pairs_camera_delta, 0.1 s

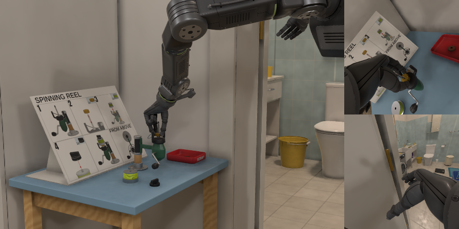R 399 -298 1744, -70 61 36, 33 -17 93, 81, tips 13 -10 103, 18 89 104, 3 90 105, -11 90 102, -24 88 86. L -46 59 1568, 0 99 15, 69 11 -72, 18, tips 13 -23 105, 20 -54 105, 6 -53 105, -9 -35 47, -18 -35 42. Base. Camera 437, 0 -99 -16

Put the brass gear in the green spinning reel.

R: position x=+0 y=+0 z=+0 rotation rx=+0.0 ry=+0.0 rz=+0.1 | L: position x=+0 y=-2 z=-1 grip=+2 thumb thumb_x=+0 thumb_y=+0 thumb_z=+0 index index_x=+0 index_y=-2 index_z=+0 middle middle_x=+0 middle_y=-2 middle_z=+0 ring ring_x=+0 ring_y=+0 ring_z=+0 little little_x=+0 little_y=+0 little_z=+0 | base forward=+0 left=+0 turn_left=+0.0
